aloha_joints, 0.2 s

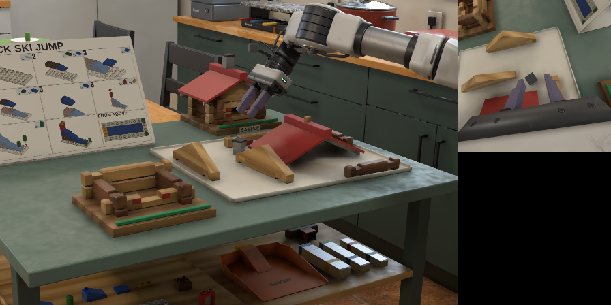R joints -17 101 108 72 108 100 -125, 881 -46 112, 21 62 -75, 95 -31 1, 40. Torso joints 636. Base. Camera -302 1371 545, 63 -72 -28, -75 -66 2
[-0.294, 1.761, 1.884, 1.260, 1.878, 1.748, -2.182, 0.36, 0.636, 0.000, 0.000, 0.000]

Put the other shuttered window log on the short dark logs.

[-0.145, 1.718, 1.894, 1.112, 1.881, 1.763, -2.181, 0.36, 0.636, 0.000, 0.000, 0.000]
